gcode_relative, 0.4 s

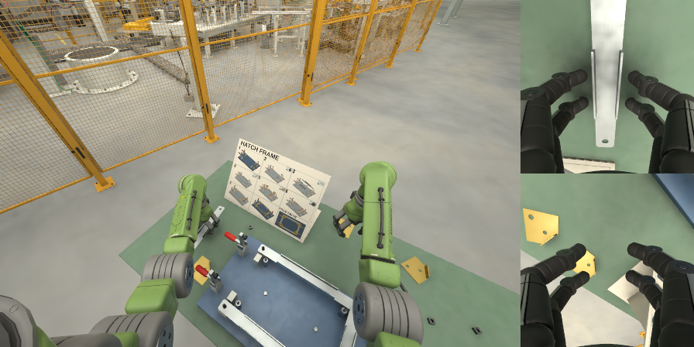R 521 -275 1029, 0 0 -100, -22 98 0, 46, tips 19 -31 147, 18 31 147, -18 31 147, -18 -31 146. L 588 268 878, 0 0 -100, 38 93 0, 45, tips 18 31 146, 18 -30 146, -18 -31 146, -18 31 146. Base. Camera 116 5 1673, 71 5 -70, 6 -100 0

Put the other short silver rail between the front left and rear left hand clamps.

T1 G91 G1 X0.0 Y0.0 Z0.0 A0.0 B0.0 C0.0 S45.9
T2 G91 G1 X-0.2 Y-0.8 Z-0.6 A0.0 B0.0 C0.0 S42.6
T2 M100 (thumb) 0.0 -2.7 0.0
T2 M100 (index) 0.0 2.1 0.0
T2 M100 (middle) 0.0 2.6 0.0
T2 M100 (ring) 0.0 -2.4 0.0
